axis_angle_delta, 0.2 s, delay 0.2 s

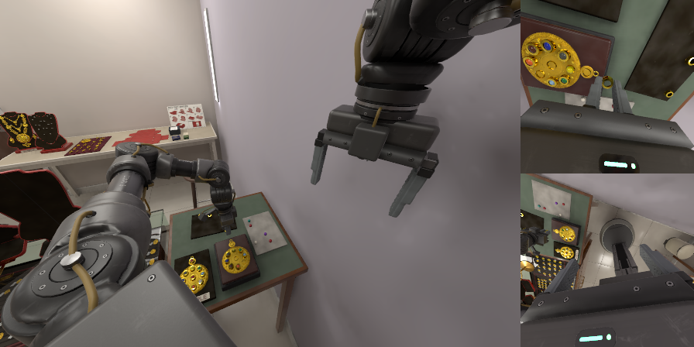R 380 75 538, 0 0 -100, 0 -100 0, 110. L 408 466 97, 0 0 -100, 51 86 0, 20. Base. Camera 119 56 717, 65 52 -56, 62 -78 0

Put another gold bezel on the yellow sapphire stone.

right position: 0.0 0.0 0.0; rotation: 0.65 -0.76 -0.01 0.1
left position: -3.1 -6.4 -0.6; rotation: -0.62 0.79 -0.01 0.4; gripper: 0.0
base: 0.0 0.0 0.0
